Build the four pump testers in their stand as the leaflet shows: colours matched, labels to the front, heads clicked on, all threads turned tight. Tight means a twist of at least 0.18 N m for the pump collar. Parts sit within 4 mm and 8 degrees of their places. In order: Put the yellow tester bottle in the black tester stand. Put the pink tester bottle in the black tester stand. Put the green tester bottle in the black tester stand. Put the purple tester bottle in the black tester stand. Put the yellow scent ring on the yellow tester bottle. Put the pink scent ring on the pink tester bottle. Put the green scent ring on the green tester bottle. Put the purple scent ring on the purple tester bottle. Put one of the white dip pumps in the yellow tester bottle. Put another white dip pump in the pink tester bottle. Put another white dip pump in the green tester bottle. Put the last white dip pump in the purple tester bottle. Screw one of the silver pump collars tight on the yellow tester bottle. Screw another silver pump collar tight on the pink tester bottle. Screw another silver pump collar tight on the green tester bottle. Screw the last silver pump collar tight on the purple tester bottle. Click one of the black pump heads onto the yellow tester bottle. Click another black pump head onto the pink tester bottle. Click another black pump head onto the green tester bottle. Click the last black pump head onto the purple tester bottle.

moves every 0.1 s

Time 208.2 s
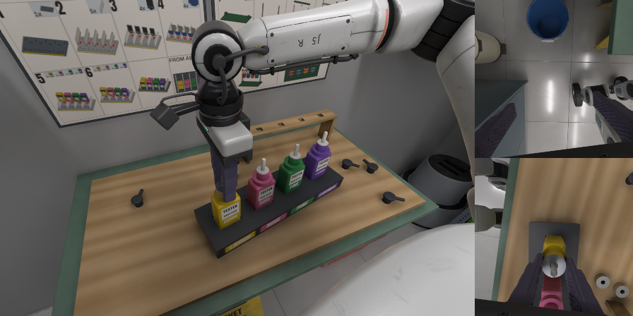C542 R494586322500600499457500590036e569510327 L400603218500600500585500553128e390545144 E468542

R501500499500547500500
R500500499500547500500
R500500500499547500500
R500500500499548500500e498490496
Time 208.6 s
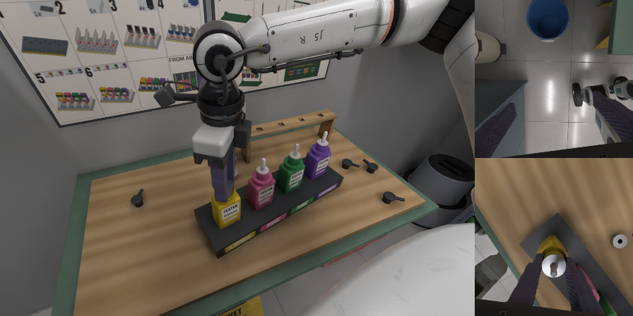C542 R494586322499600499536501593036e569508326 L400603218500600500585500553128e390545144 E468542

R500500500499548500500
R500500499500547499500
R499500499500547500500
R499500500500548500500
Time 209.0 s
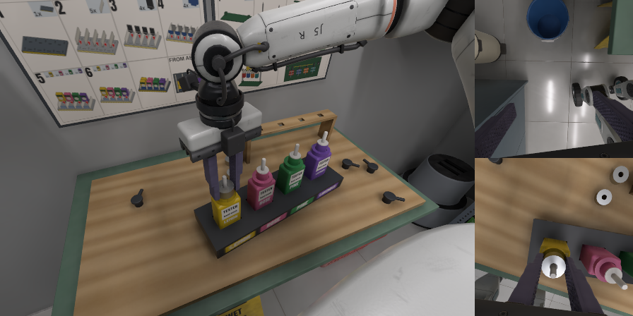C542 R494586322500600500584500554036e568504324 L400603218500600500585500553128e390545144 E468542

R500500500499545500500e499492496
R500500500499529500500
hold
R500500500500504500500
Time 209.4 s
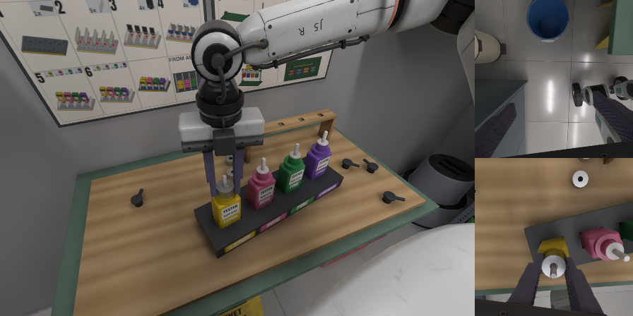C542 R494586322500600499599500515035e567501323 L400602218500600500585500553128e390545144 E468542

hold
hold
R500500500500502500523
hold
hold
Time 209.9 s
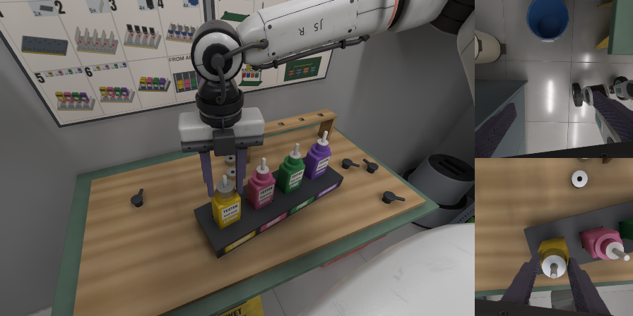C542 R494586322500600499599500514056e567501323 L400602218500600500585500553128e390545144 E468542

hold
hold
hold
R500490500
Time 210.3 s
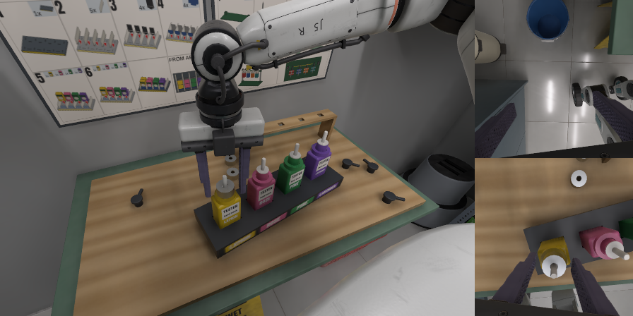C542 R494586321500600499599500513058e567501323 L400602218500600500585500553128e390545144 E468542

R500478500
R500469501500499500500
R500467504500498500500
R501484516500496500500
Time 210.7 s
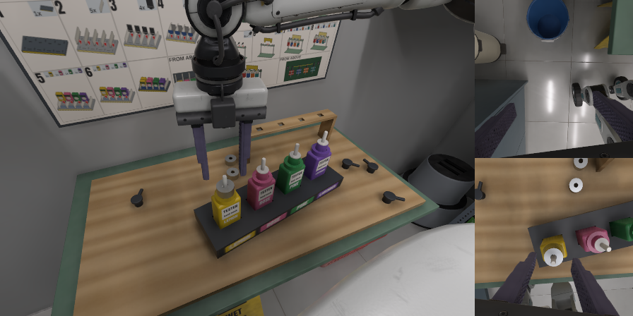C542 R494574322500600499599500515058e569498321 L400602218500600500585500553128e390545144 E468542

R502506529500493500500
R503523538500492500500
R503531542500493500500e496516509
R502533542501493500500
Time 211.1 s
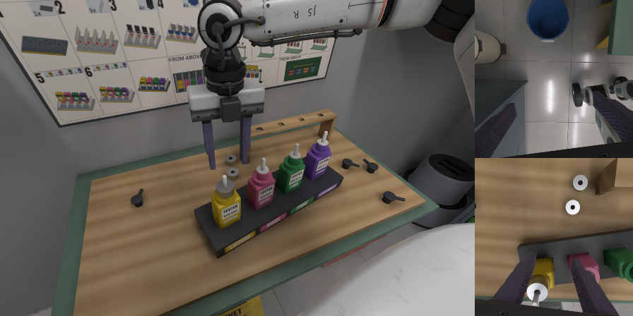C542 R495581337500600498597501525058e568504324 L400602218500600500585500553128e390545144 E468542

R502533541501492500500
R502534541501492500500
R503535541501493500500
R502534535501493501500
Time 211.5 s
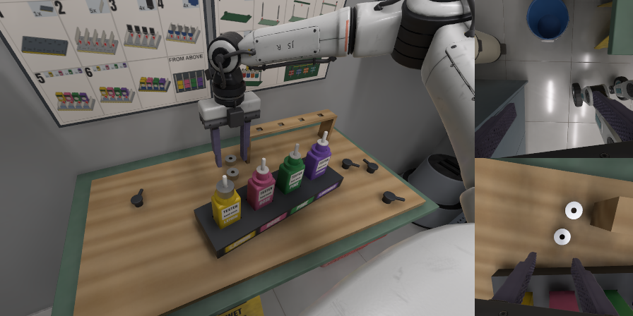C542 R497596356501600499593500536058e564513328 L400602218500600500585500553128e390545144 E468542

R501532528501492501500
R500526518501493500500
R500520508501494500500
R499511502
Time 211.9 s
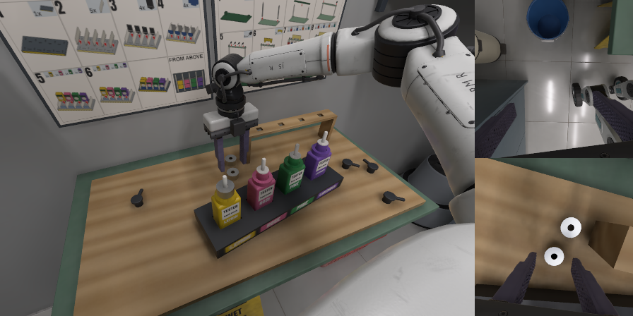C542 R497609364500600499588500547058e560520331 L400602218500600500585500553128e390545144 E468542

hold
R500500500
hold
R500501500
R500508500
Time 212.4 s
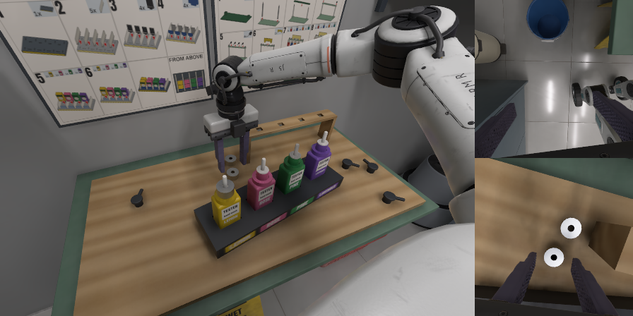C542 R497609364500600499589500547058e561520331 L400602218500600500585500553128e390545144 E468542

R500516500
R500518500
R500516500501500500500
R500513500
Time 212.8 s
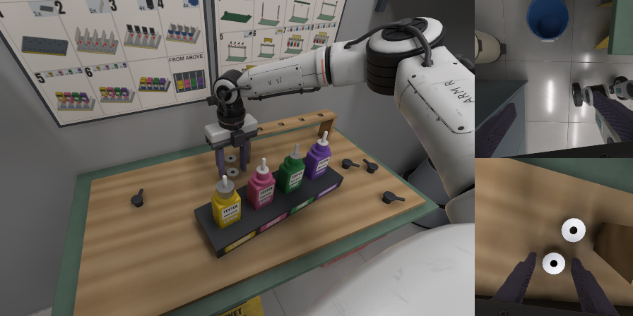C542 R497616364500600500589500547058e560524331 L400602218500600500585500553128e390545144 E468542

R500509500
R500505500
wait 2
R500500500500500500462
hold
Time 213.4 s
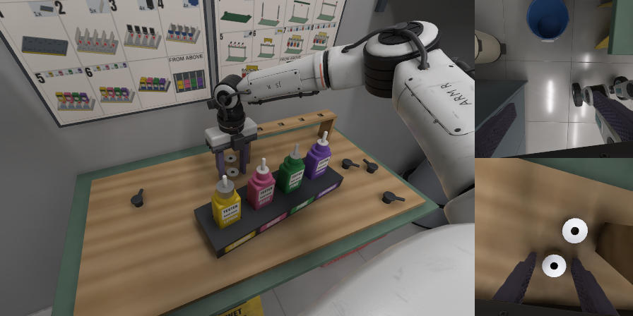C542 R497619364500600500588500547058e559525332 L400602218500600500585500553128e390545144 E468542

hold
hold
hold
hold
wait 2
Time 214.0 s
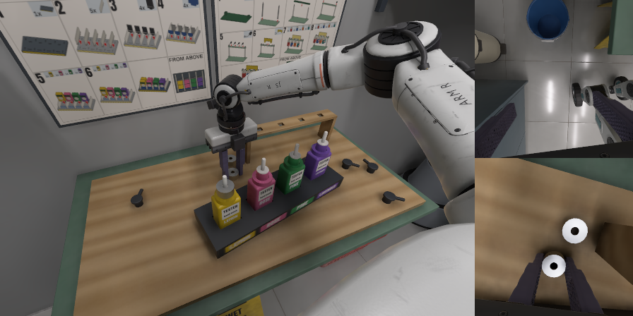C542 R497619364500600500588500547035e559525332 L400602218500600500585500553128e390545144 E468542

R500489500500498500500e500492499
R501477500500496500500
R502466498500494500500
R503458495499491500500
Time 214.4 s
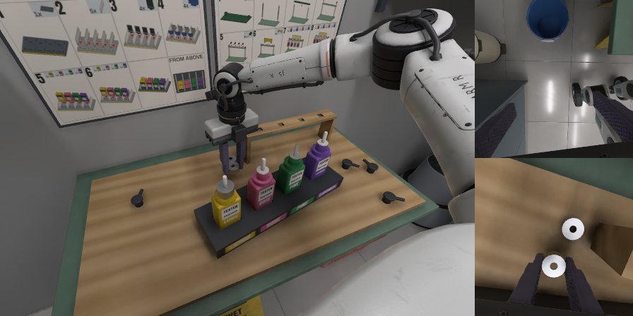C542 R497612364500600500586500550035e561520331 L400603218500600500585500553128e390545144 E468542

R504452492499490500500
R507450487500490500500
R511451481500490500500
R514454477499490499500e520480489
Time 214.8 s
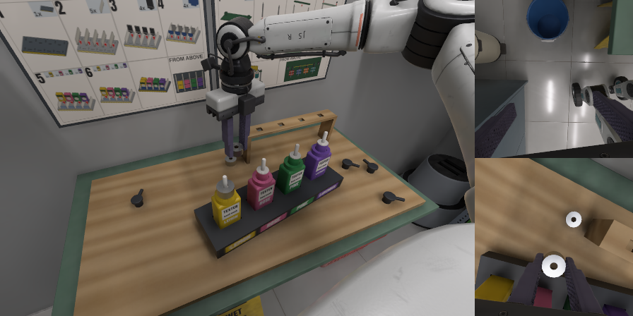C542 R500588358499600501577500564035e569512327 L400603218500600500585500553128e390545144 E468542

R517459472499490499500e522482488
R519464467499490499500e526487487
R522469463499490499500e528492487
R522475462499490499500e527496487
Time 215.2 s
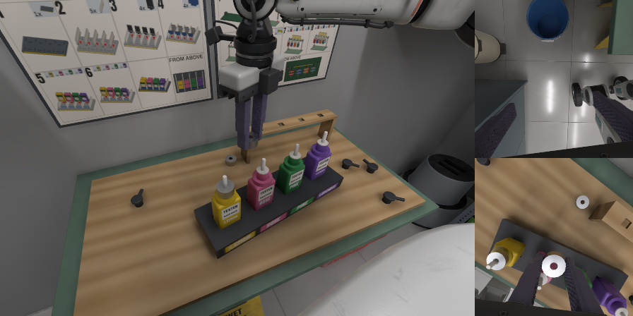C542 R509572344500600501566500575035e581506321 L400603218500600500585500553128e390545144 E468542

R518492469499490500500e522502491
R512509478499490500500
R506518489499493499500
R502519497499496499500
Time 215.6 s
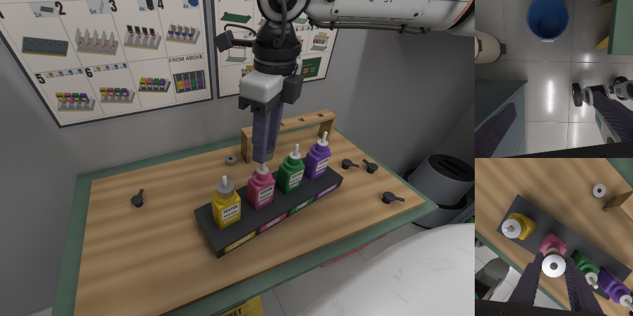C542 R514573334500600501555500584035e588508319 L400603218500600500585500553128e390545144 E468542

R500512500
R500504500
hold
hold
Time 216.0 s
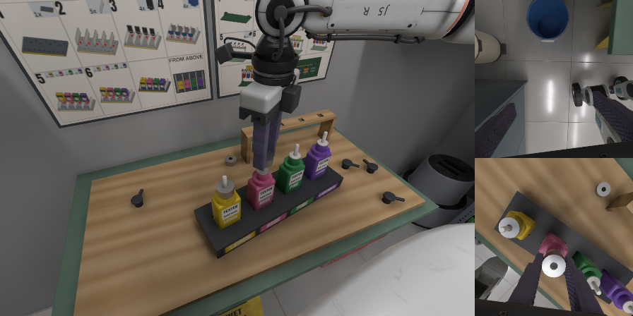C542 R515576334500600500553500584035e588509319 L400603218500600500585500553128e390545144 E468542

hold
R499502500
R499504500
R500506500
R500506500
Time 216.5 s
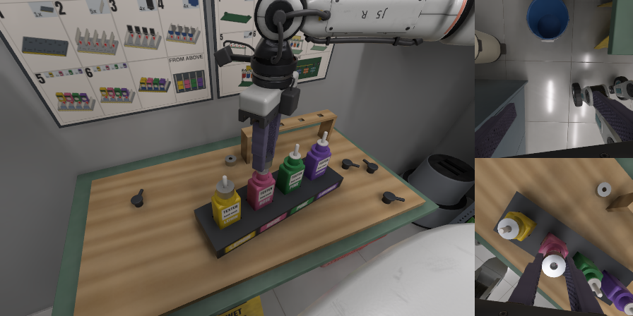C542 R514577334500600500554500584035e588510320 L400603218500600500585500553128e390545144 E468542

R500506500
R500505500
R500505500
R500506500
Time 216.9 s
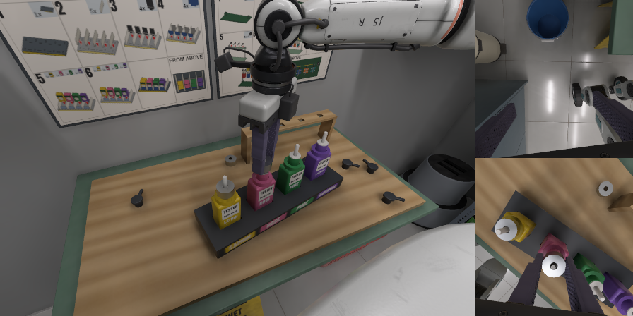C542 R514580334500600500554500584035e588510320 L400603218500600500585500553128e390545144 E468542

R500506500
R500506500
R500505500
R500505500
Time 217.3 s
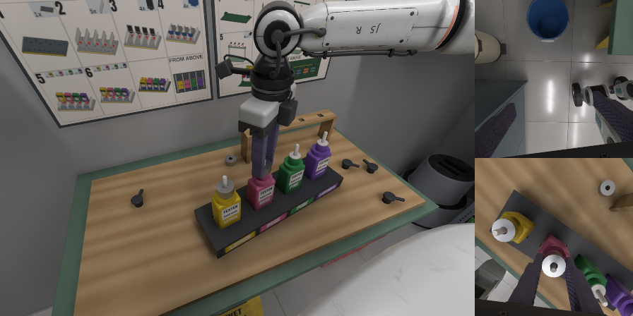C542 R514582334500600500554500584035e588511320 L400603218500600500585500553128e390545144 E468542

R500506500
R500506500
R500503500
R500502500
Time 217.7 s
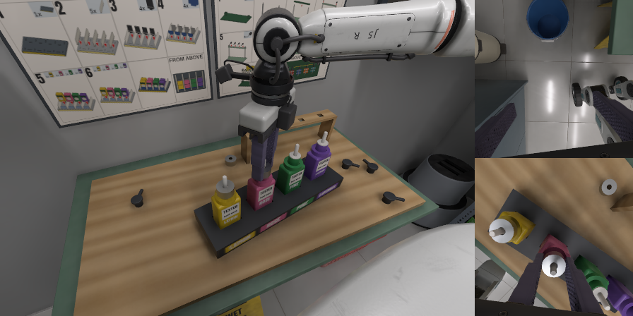C542 R514584334500600500554500584035e588512321 L400603218500600500585500553128e390545144 E468542

hold
hold
R500502500500522500500e500495498
R500502500500545500500
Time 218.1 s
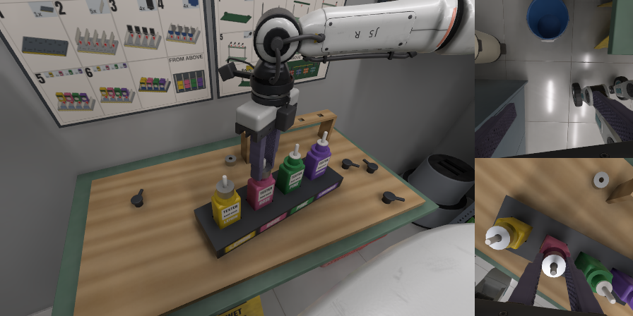C542 R514584334500600500564500577035e588511320 L400603218500600500585500553128e390545144 E468542

R500502500500553500500
R500502500500554500500
R500502500500555500500e500494498
R500502500500555500500
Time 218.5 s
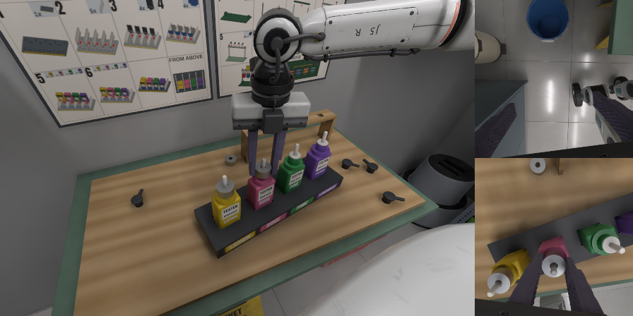C542 R514584334500600500600500506035e588509320 L400603218500600500585500553128e390545144 E468542

R500502500500554500500
R500502500500554500500e501503501
R500502500500554500500
R500502500500555500500
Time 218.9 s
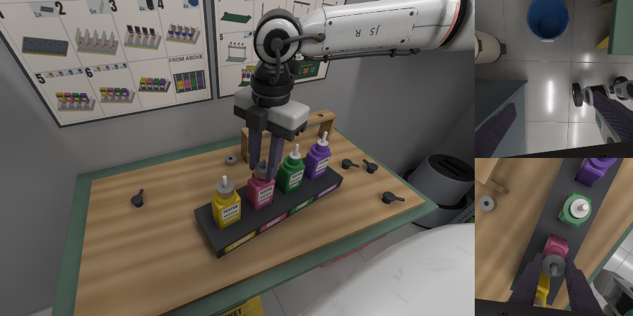C542 R514585334500600500565500424035e588509320 L400603218500600500585500553128e390545144 E468542

R500502500500555500500
R500502501500550500510e499494498
R499502501500531500508
R499502501500512500500
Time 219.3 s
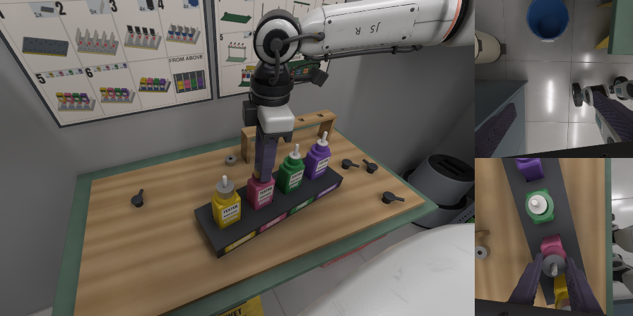C542 R514585334500600500513500401035e587507319 L400603218500600500585500553128e390545144 E468542

hold
R500501500
hold
R500499500501496500500
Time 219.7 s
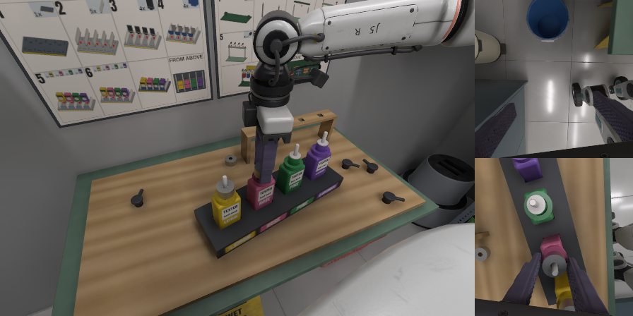C542 R514585334500600500511500401043e587507319 L400603218500600500585500553128e390545144 E468542

R500500500500477500500
R500500500500456500500
R500500501500447500500
R500501500500446500500e501504501
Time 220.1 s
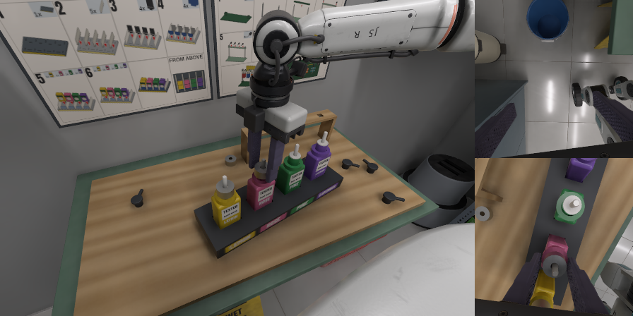C542 R514585334500600500570500428043e587509320 L400603218500600500585500553128e390545144 E468542

R500500500500446500500
R500500500500445500500
R500500500500445500500e501504501
R500500500500446500500
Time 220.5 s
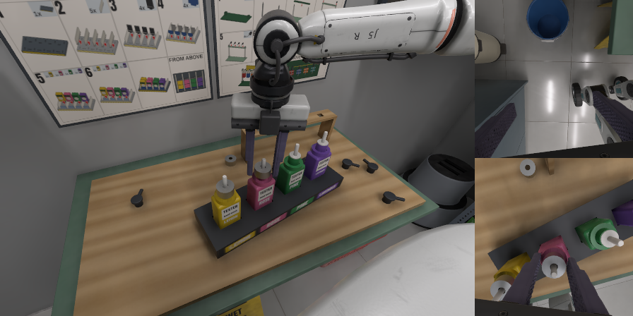C542 R514585334500600500600500504043e588511320 L400602218500600500585500553128e390545144 E468542

R500500500500446500500
R500500500500446500500e501504501
R500500500500446500500
R500500500500446500500
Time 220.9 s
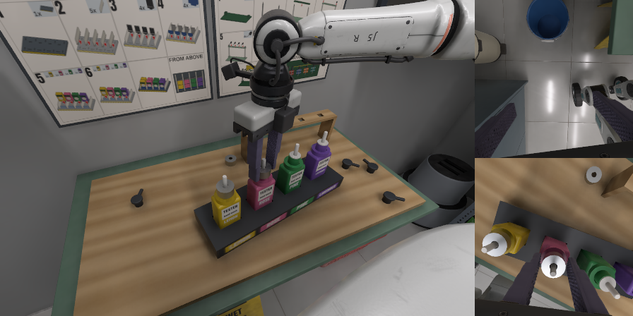C542 R514585334500600500565500576043e588513321 L400602218500600500585500553128e390545144 E468542

R500500500500445500500e501504501
R500500500500445500500
R500500500500446500500
R500501500500446500500e500501500
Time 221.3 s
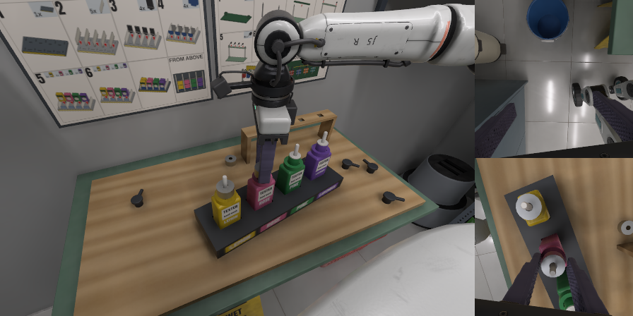C542 R514585334500600501487499599043e588516322 L400603218500600500585500553128e390545144 E468542

R500500500500446500500
R500499500500446500500
R500500500500445500500
R500501500500445499500
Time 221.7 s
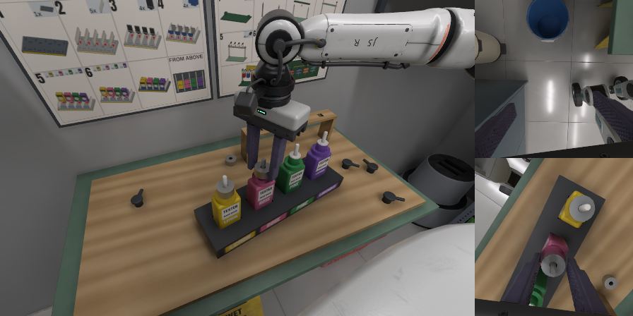C542 R514585334500600501418499557043e589517322 L400603218500600500585500553128e390545144 E468542

R500501500500446499500e499501501
R500500500500446500500
R500499500500446500500
R500500500500446500500e498502501
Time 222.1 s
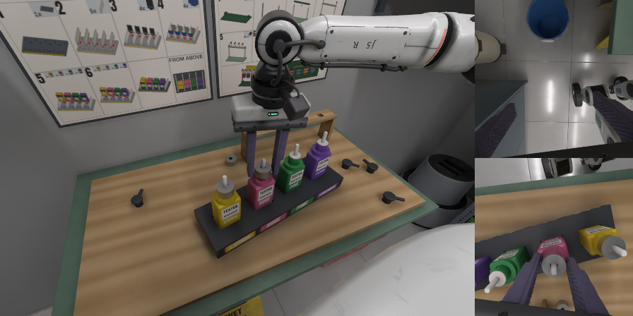C542 R514585334499600500402500478043e589519322 L400603218500600500585500553128e390545144 E468542

R500500500500445500500
R500500500500445499500
R500500500500446499500e499501501
R500500500500450500500
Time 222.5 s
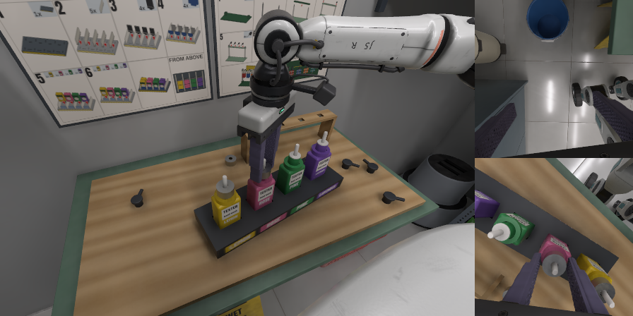C542 R514585334500600500450500413043e588519323 L400603218500600500585500553128e390545144 E468542

R500500500500469500500
R500500500500489500500
hold
R500500500500500500477
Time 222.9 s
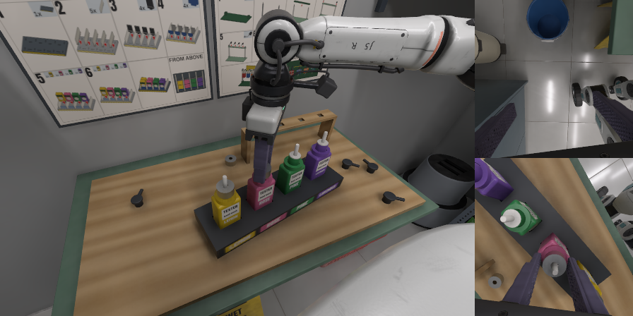C542 R514585334500600500467500405043e588520323 L400603218500600500585500553128e390545144 E468542

hold
hold
hold
hold
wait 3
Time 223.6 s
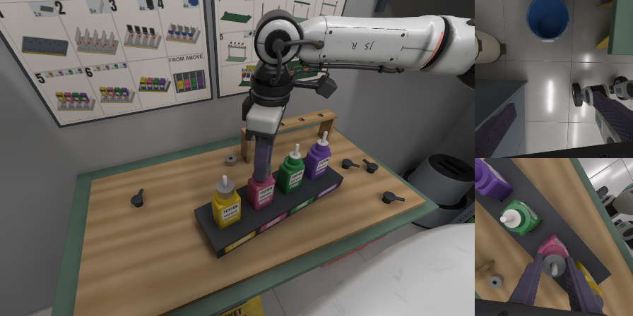C542 R514585334500600500467500405035e589520323 L400603218500600500585500553128e390545144 E468542

R500500500500524500500
R500501500500547500500e500496499
R500501500500553500500
R500501500500554500500
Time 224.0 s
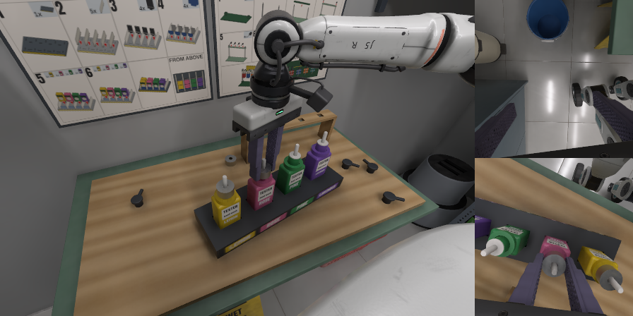C542 R514585334500600500416500445035e588519323 L400603218500600500585500553128e390545144 E468542

R500501500500555500500
R500501500500554500500e500496499
R500501500500554500500
R500501500500555501500
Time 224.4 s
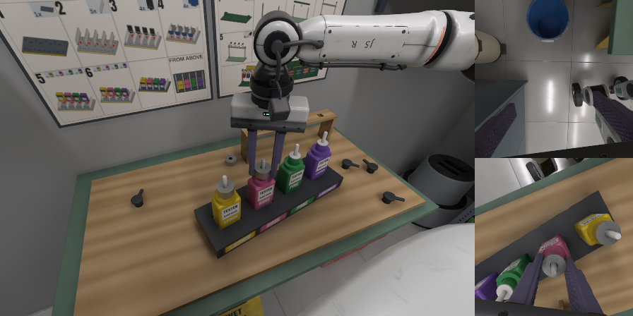C542 R514585334500600500401500515035e588518322 L400603218500600500585500553128e390545144 E468542

R500501500500555501500e501496498
R499500501500554500500
R499500501500554500500
R500501500501555501500
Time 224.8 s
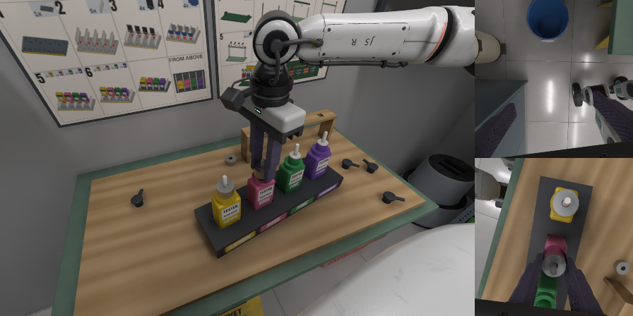C542 R514585334500600500454501589035e588516322 L400603218500600500585500553128e390545144 E468542

R500501500501555501500e501495498
R499501501500554500500
R499500501500554500500
R500501501501554500500
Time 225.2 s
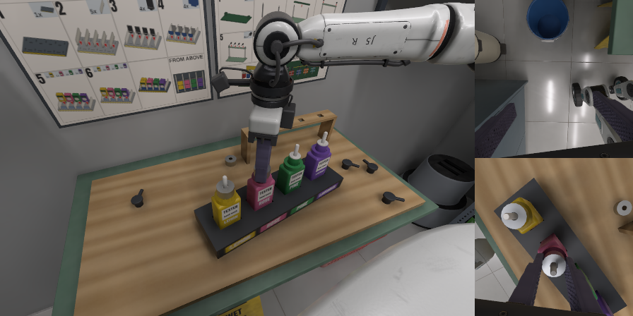C542 R514585334500600500534500594035e588515322 L400603218500600500585500553128e390545144 E468542

R500501500501555500500e500495498
R500501500500555500500
R500501500500554500500
R500501500500554500500e500494498
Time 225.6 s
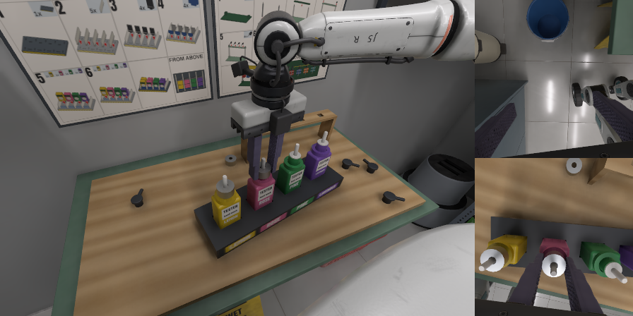C542 R514585334500600500592500538035e588513321 L400602218500600500585500553128e390545144 E468542

R500501500500555500500
R500501500500555500500
R500501501500554500500
R500501501500554500500e499493498
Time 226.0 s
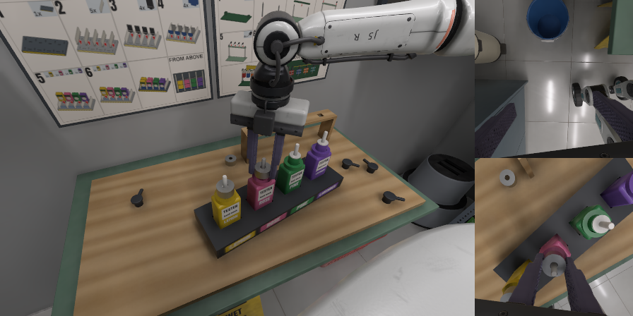C542 R514585334500600500590500457035e588511320 L400602218500600500585500553128e390545144 E468542

R500501500500555500500
R500501500501555500500
R500501501501554500500
R500501501500550501510e499494498
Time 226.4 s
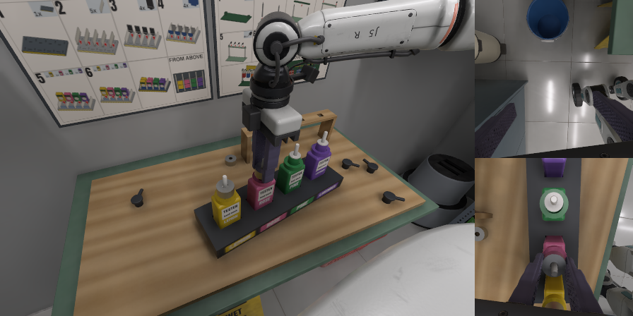C542 R514586334500600500530500405035e587509320 L400602218500600500585500553128e390545144 E468542

R500501501500532501508
hold
hold
R500500500500496500500
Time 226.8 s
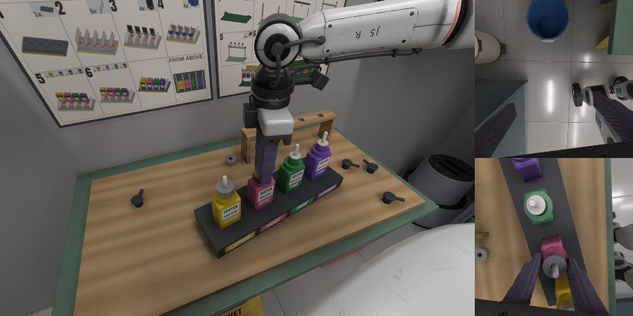C542 R514586334500600500511500401043e587508319 L400603218500600500585500553128e390545144 E468542

R500499500500477500500
R500499500500456500500
R500500500501447500500
R499501500501446500500e500504501
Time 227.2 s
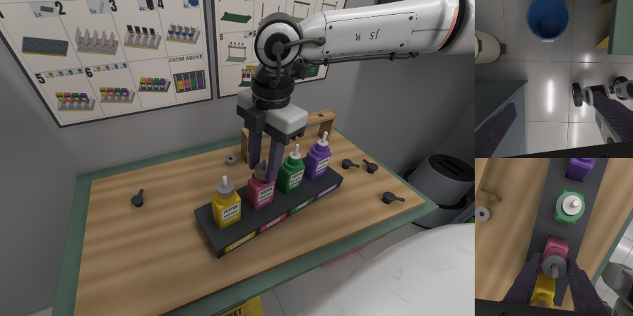C542 R514586334500600500570501428043e588510320 L400603218500600500585500553128e390545144 E468542

R500500500500445500500
R500499500500445500500
R500500500500446500500e500503501
R500501500500446500500
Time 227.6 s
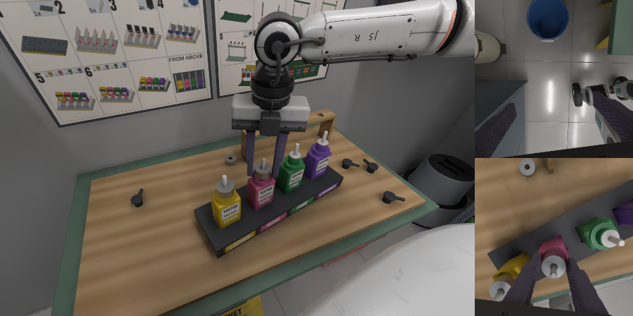C542 R514585334500600500600500504043e588511320 L400602218500600500585500553128e390545144 E468542

R500500500500446500500
R500500500500446500500
R500500500500445500500e500502501
R500500500500445500500
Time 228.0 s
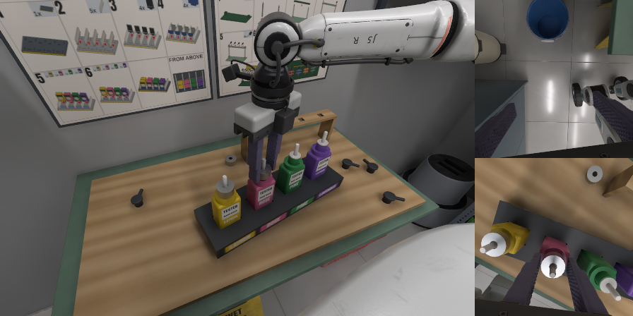C542 R514586334500600500572500569043e588514321 L400602218500600500585500553128e390545144 E468542

R500500500500446500500
R500500500500446500500
R500500500500446500500e501501500
R500500500500446500500
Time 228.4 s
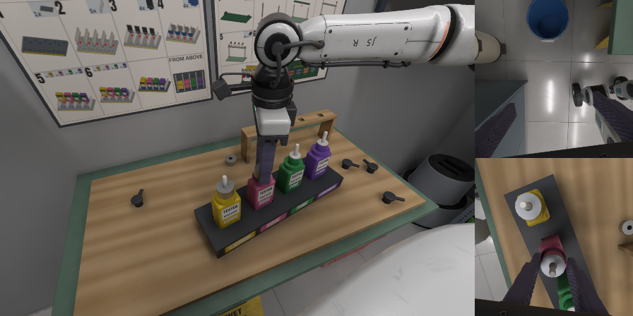C542 R514586334500600500487500599043e588515322 L400603218500600500585500553128e390545144 E468542

R499500500500445500500
R500501500500445500500
R500500500500446500500e501501500
R500500500500446500500
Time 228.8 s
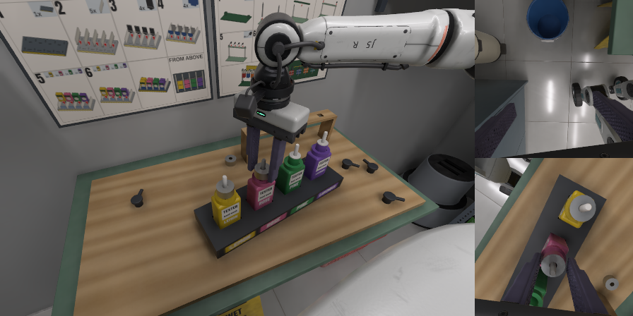C542 R514586334500600500418499557043e589517322 L400603218500600500585500553128e390545144 E468542

R500500500500446500500
R501500500500446499500
R500500500500445499500e499501501
R499500500500445500500
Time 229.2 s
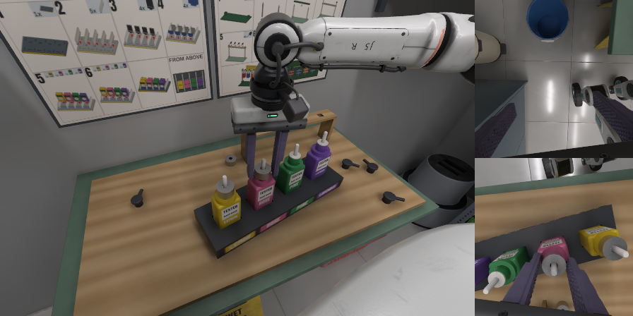C542 R514586334500600500403500477043e588518322 L400603218500600500585500553128e390545144 E468542

R500500500500446500500
R501500500500446500500e500502500
R500500500500446500500
R500500500500450500500
